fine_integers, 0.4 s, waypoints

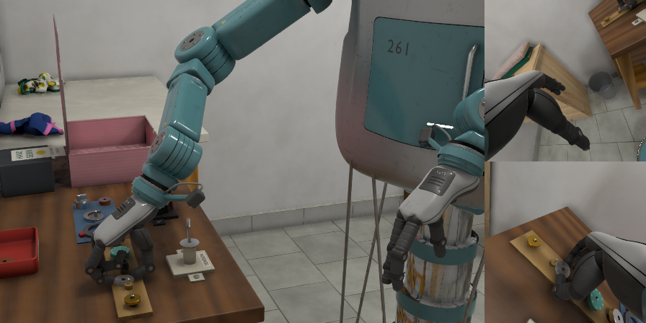R 534 -245 807, 3 7 -100, 96 -28 1, 16, tips 17 24 107, 17 67 108, 6 44 74. L 280 119 899, 0 0 -100, -100 0 0, 96, tips 15 12 123, 21 -106 124, 4 -106 125. Camera 952 517 1306, -62 -71 -33, -75 66 0
53372,-24478,80690,-24775,-18650,-975,1594,1701,2409,10706,1723,6655,10804,623,4351,7439,28001,11944,89946,-22214,22212,0,9600,1517,1195,12311,2121,-10563,12425,411,-10616,12531

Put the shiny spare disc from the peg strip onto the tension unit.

53371,-24492,80666,-24772,-18649,-969,86,1702,2825,10502,1831,6176,10604,624,4351,7138,27992,11955,89953,-22214,22212,1,9600,1517,1195,12311,2121,-10563,12425,411,-10616,12531
